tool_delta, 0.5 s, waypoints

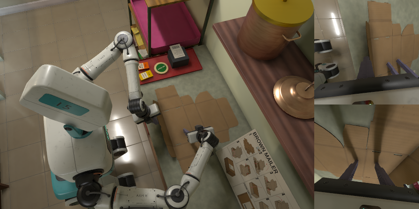R 215 1196 458, -15 84 52, -96 0 -28, 66. L 21 1156 484, 35 93 11, 89 -36 28, 0. Base. Camera 1215, 2 89 45, 100 -2 0

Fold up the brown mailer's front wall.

R510504517499502499499 L512564531527482495500 B500500500
